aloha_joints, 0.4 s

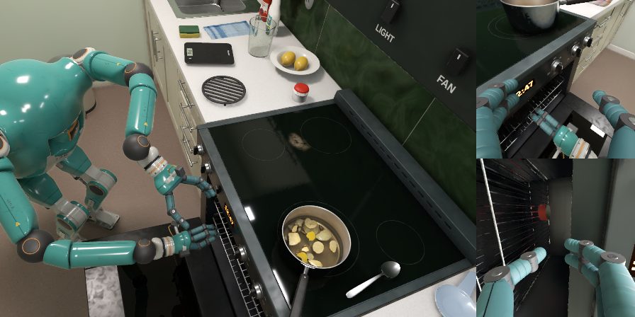R joints 83 47 -48 65 127 -17 -68, 781 -83 731, 67 70 -23, 14 18 97, 25, tips 0 -22 146, 12 20 147, -12 20 147. L joints 146 20 -97 56 67 -60 162, 747 -135 960, 82 -10 -56, -13 -99 -2, 104, tips 0 61 146, 12 -60 147, -12 -60 147. Torso joints 283. Camera 975 -590 1764, -18 63 -75, 92 38 10
[2.545, 0.355, -1.686, 0.978, 1.161, -1.045, 2.824, 0.83, 0.000, 0.061, 0.146, 0.012, -0.060, 0.147, -0.012, -0.060, 0.147, 1.442, 0.812, -0.830, 1.133, 2.222, -0.291, -1.184, 0.20, 0.000, -0.022, 0.146, 0.012, 0.020, 0.147, -0.012, 0.020, 0.147, 0.283]

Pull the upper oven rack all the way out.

[2.478, 0.363, -1.520, 0.995, 1.019, -1.132, 2.789, 0.83, 0.000, 0.061, 0.146, 0.012, -0.060, 0.147, -0.012, -0.060, 0.147, 1.409, 0.785, -0.727, 1.148, 2.050, -0.330, -1.075, 0.20, 0.000, -0.023, 0.145, 0.012, 0.021, 0.147, -0.012, 0.021, 0.147, 0.267]
